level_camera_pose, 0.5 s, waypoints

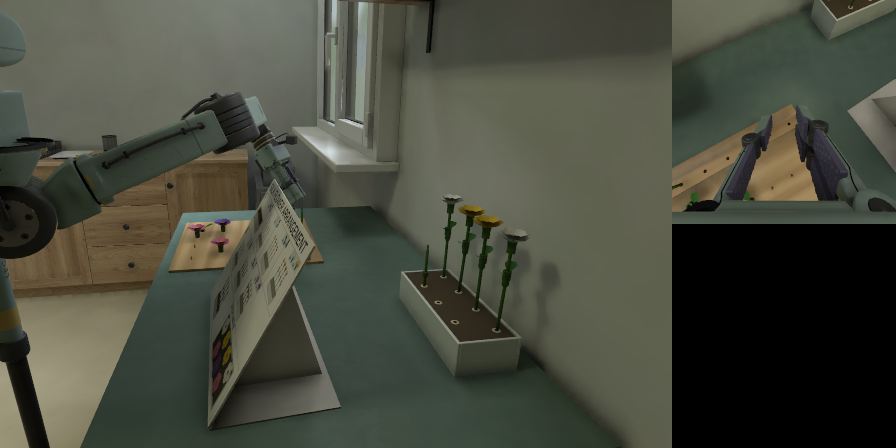R -100 284 1134, 54 82 -17, -30 0 -95, 30. Base. Camera 465, 1 31 95, 100 -2 0
R475571534554582483470500405030 B500500500

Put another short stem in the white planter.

R466582546555582482469500405030
